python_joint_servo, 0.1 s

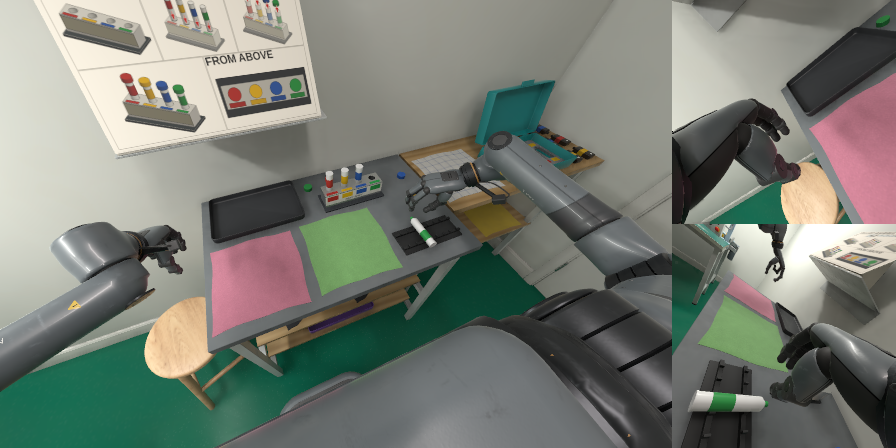R joints -9 69 11 95 120 -73 -75, 464 -432 909, 16 24 -96, 39 87 29, 32, tips 17 22 124, 26 71 125, 6 71 125, -13 41 66. L joints 29 74 -49 129 33 -66 69, 533 219 920, 0 0 -100, -100 -1 0, 48, tips 17 -15 124, 26 -79 125, 6 -79 124, -13 -40 67. Torso joints 662. Base. Head -22 51. Camera 121 -28 1411, 58 -24 -78, -37 -93 0
right.servo_j([-0.164, 1.197, 0.201, 1.651, 2.089, -1.273, -1.318])
right.gripper.move(0.032)
right.move_thumb(0.017, 0.022, 0.124)
right.move_index(0.026, 0.071, 0.125)
right.move_middle(0.006, 0.071, 0.125)
right.move_ring(-0.013, 0.041, 0.066)
left.servo_j([0.510, 1.289, -0.851, 2.250, 0.583, -1.148, 1.199])
left.gripper.move(0.048)
left.move_thumb(0.017, -0.015, 0.124)
left.move_index(0.026, -0.079, 0.125)
left.move_middle(0.006, -0.079, 0.124)
left.move_ring(-0.013, -0.040, 0.067)
torso.move(0.662)
base.move(0.000, 0.000, 0.000)
head.move(-0.384, 0.892)

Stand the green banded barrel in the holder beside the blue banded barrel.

right.servo_j([-0.266, 1.204, 0.269, 1.740, 2.054, -1.279, -1.436])
right.move_thumb(0.016, 0.022, 0.124)
right.move_index(0.026, 0.070, 0.125)
right.move_middle(0.006, 0.070, 0.125)
left.move_thumb(0.017, -0.014, 0.123)
left.move_middle(0.006, -0.078, 0.124)
